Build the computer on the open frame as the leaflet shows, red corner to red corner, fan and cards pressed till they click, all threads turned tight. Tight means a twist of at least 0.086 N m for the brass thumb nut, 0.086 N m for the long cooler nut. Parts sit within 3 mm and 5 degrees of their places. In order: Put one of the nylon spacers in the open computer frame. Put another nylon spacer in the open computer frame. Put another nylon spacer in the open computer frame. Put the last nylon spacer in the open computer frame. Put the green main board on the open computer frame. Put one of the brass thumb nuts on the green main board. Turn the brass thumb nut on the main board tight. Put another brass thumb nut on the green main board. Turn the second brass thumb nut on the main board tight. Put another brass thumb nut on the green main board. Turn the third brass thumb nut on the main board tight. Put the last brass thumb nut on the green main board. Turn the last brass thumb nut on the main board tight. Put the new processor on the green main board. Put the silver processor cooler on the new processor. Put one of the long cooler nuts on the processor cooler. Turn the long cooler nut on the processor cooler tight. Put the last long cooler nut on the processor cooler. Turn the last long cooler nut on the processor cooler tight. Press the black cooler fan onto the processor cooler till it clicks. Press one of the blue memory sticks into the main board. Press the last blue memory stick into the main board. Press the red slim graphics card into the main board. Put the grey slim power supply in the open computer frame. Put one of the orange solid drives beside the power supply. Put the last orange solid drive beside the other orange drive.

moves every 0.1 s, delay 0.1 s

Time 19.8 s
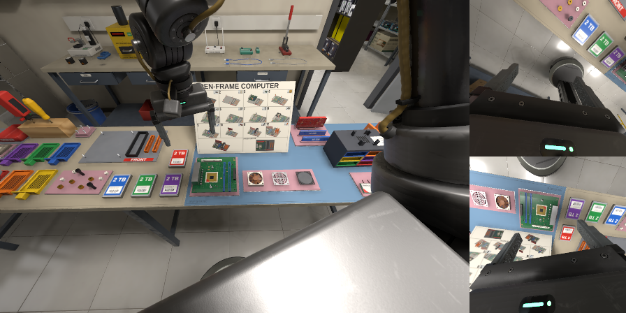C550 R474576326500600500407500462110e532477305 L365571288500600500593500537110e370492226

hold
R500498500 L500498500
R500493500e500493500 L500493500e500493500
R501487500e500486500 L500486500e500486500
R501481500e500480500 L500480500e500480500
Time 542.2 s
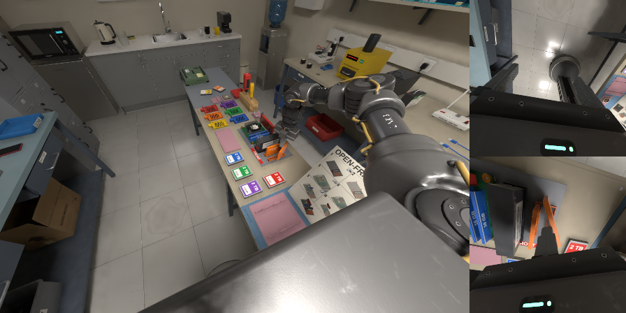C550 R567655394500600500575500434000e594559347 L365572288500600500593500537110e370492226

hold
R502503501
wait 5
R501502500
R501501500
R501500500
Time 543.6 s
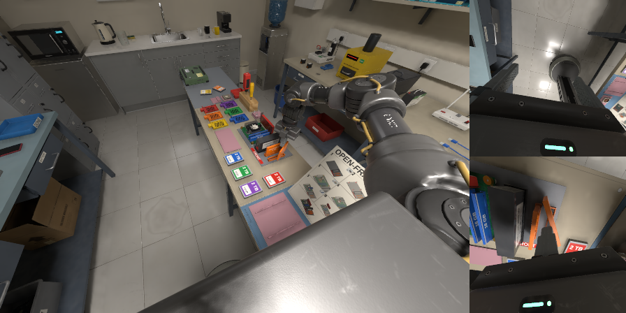C550 R567654394500600500575499434000e594558346 L365572288500600500593500537110e370492226

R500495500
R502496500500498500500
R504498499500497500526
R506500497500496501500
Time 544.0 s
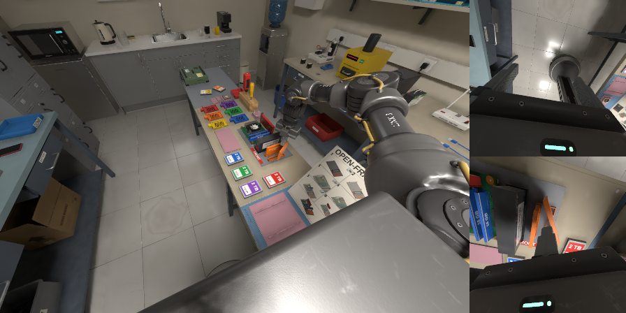C550 R568652394500600500577500436000e595557346 L365572288500600500593500537110e370492226

R506500497500495501500
R505499498500496500500
R503499499500497500500
R502500499
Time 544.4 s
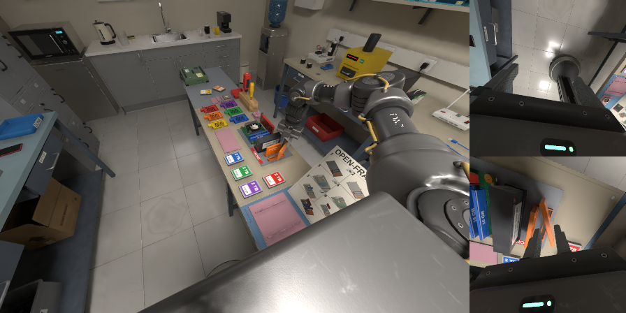C550 R570652393500600500580500440026e597557345 L365572288500600500593500537110e370492226

hold
hold
hold
hold
hold
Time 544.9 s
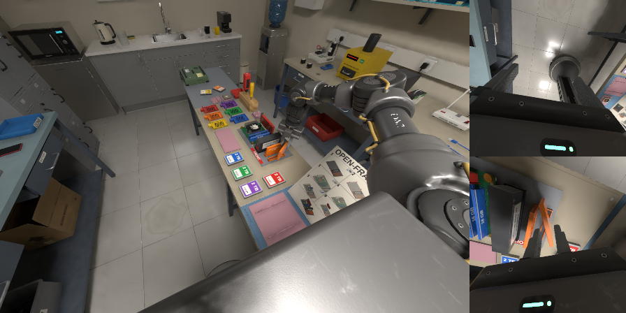C550 R570652393500600500581500441026e598557345 L365572288500600500593500537110e370492226

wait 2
R500501500
R500504500
R500508500
R500512500
R500513500
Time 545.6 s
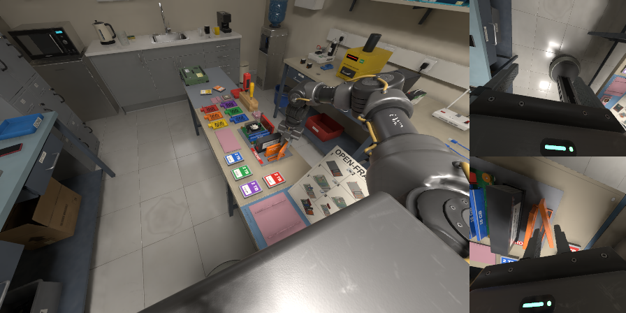C550 R570654393500600500581500441026e597558345 L365572288500600500593500537110e370492226

R500513500
R500509500
R500505500
hold
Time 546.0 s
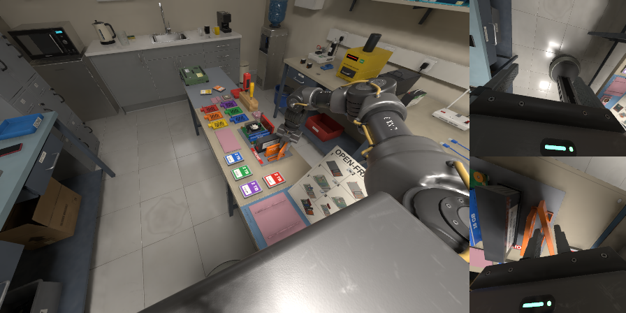C550 R571659393500600500581500441026e596561345 L365572288500600500593500537110e370492226

R500501499
R500500499501500500474
hold
hold
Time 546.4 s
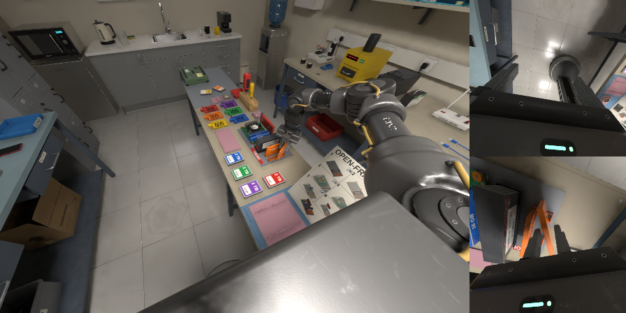C550 R571660393500600500581500441026e596561345 L365572288500600500593500537110e370492226

hold
hold
hold
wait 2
R500497500500502500500
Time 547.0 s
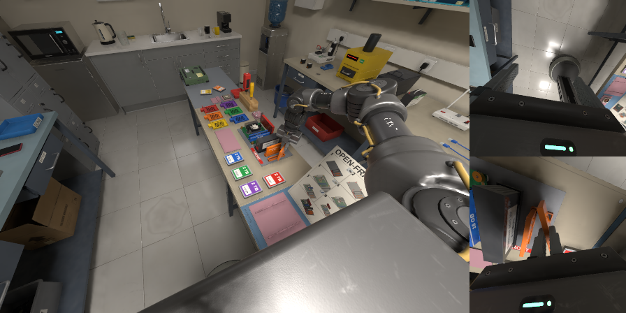C550 R571660393500600501581501441008e597561345 L365572288500600500593500537110e370492226

R499494500500504500500
R497494499500506500500
R495496498499509500500
R493498497499514500500e496498502
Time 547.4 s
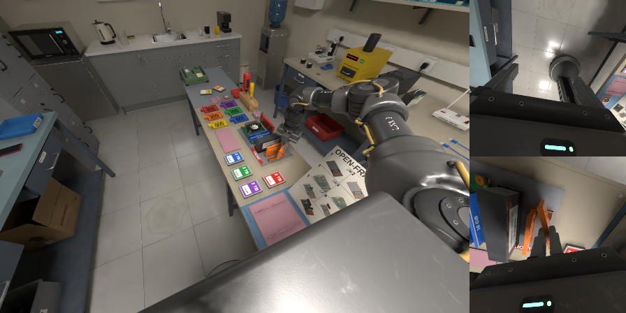C550 R570658393500600500576501435008e597561345 L365572288500600500593500537110e370492226

R491500496500517500500
R491500496500518500500
R491500496500519500500
R492500497500517500500
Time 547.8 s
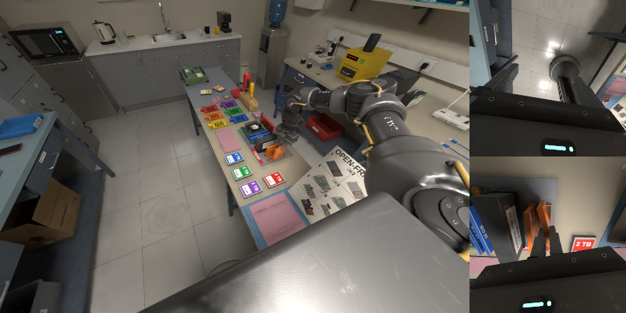C550 R566658391500600500558500418008e596561345 L365572288500600500593500537110e370492226

R493500497500515500500
R494499498500511500500
R497500499500506500500
R499500499500503500500
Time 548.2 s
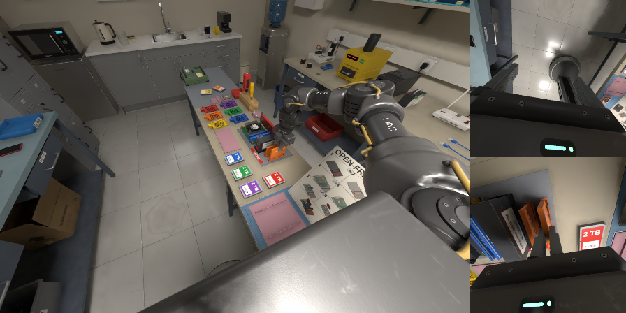C550 R563658390500600500541500409008e595562345 L365572288500600500593500537110e370492226

hold
hold
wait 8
R500501499
R500503499
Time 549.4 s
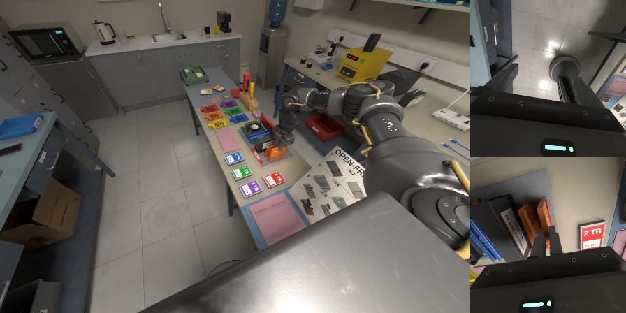C550 R563658390500600500539500408008e595562345 L365572288500600500593500537110e370492226

R500504499
R500504500
R500505500
R500505500
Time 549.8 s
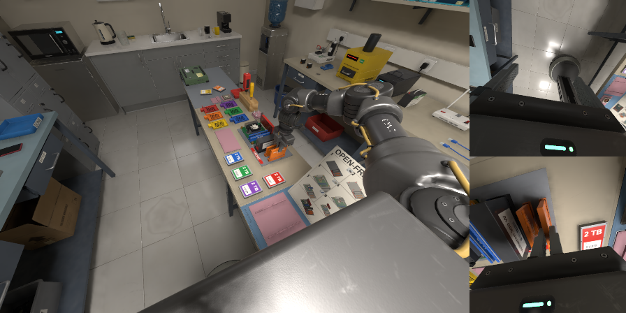C550 R563660390500600500539500408008e595563345 L365572288500600500593500537110e370492226

R500505500
R500505500
R500505500
R501505500
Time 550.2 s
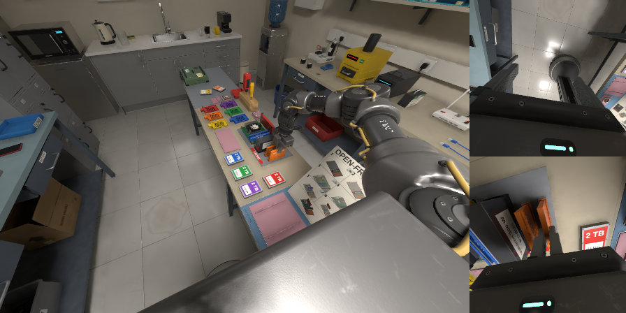C550 R563662390500600500539500408008e594565346 L365572288500600500593500537110e370492226

R500504500
hold
hold
hold
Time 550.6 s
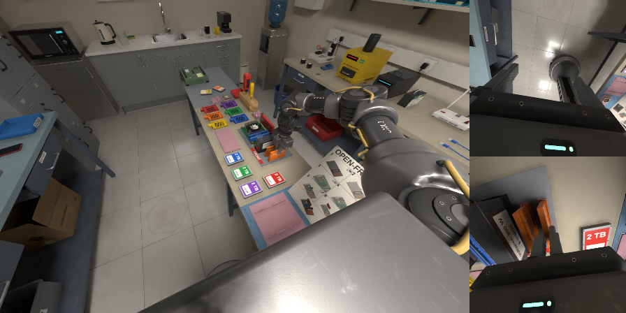C550 R563663390500600500539500408008e594566346 L365572288500600500593500537110e370492226

R501500500500500500512
hold
hold
hold
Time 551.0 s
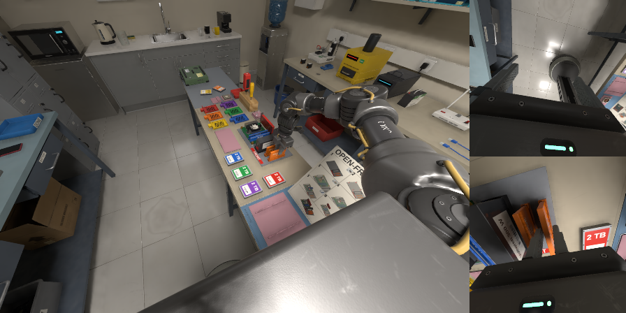C550 R563664390500600500539500408020e594566346 L365572288500600500593500537110e370492226

R500489499
R500470499
R502457498
R505454496e513470497
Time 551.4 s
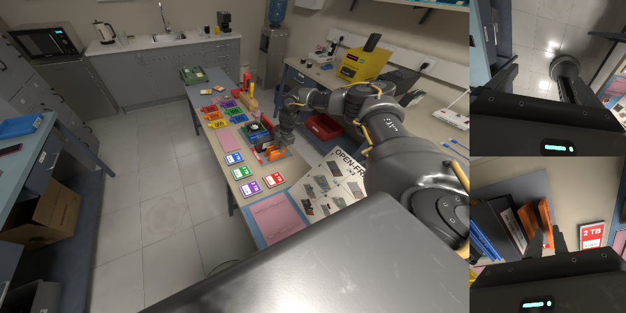C550 R563655390500600500539500408020e596562345 L365572288500600500593500537110e370492226

R509460493e514469494
R514466489e519470491
R519475486e522476488
R520484486
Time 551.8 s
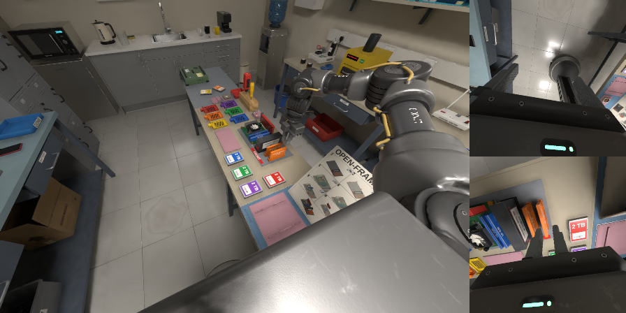C550 R568639386500600501539501408020e603550342 L365572288500600500593500537110e370493226

R518493487
R512497491
R506499495
R502500499
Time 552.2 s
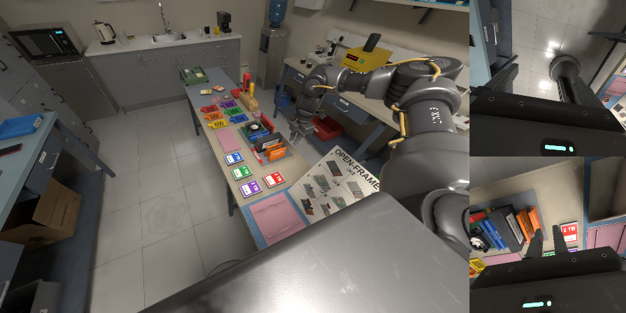C550 R574636381500600500539500408020e611546338 L365571288500600500593500537110e370492226

R500500500
hold
hold
hold
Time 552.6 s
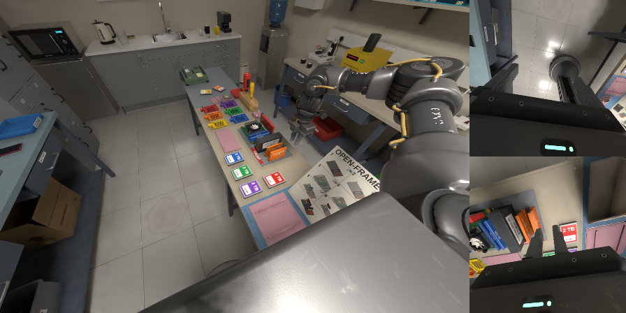C550 R575636381500600500539500408020e612546337 L365572288500600500593500537110e370492226

hold
hold
hold
hold
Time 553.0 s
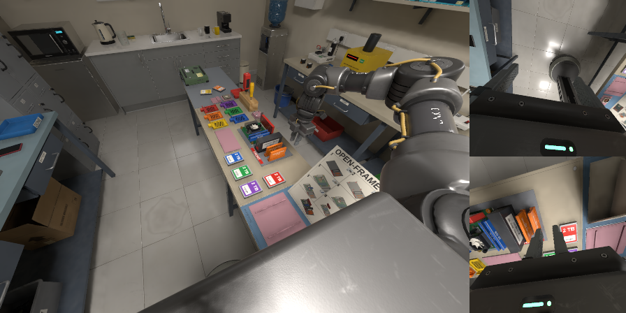C550 R575636381500600500539500408020e611546337 L365572288500600500593500537110e370492226

hold
hold
hold
hold
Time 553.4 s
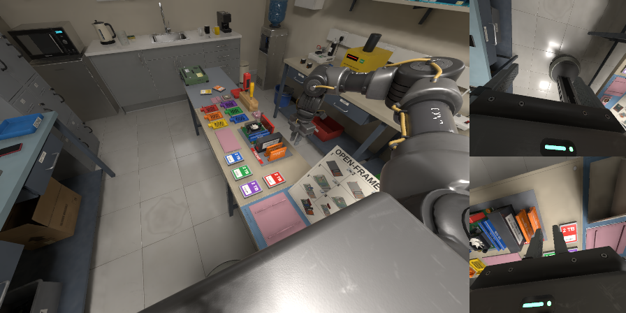C550 R575636381500600500539500408020e611546337 L365572288500600500593500537110e370492226

done
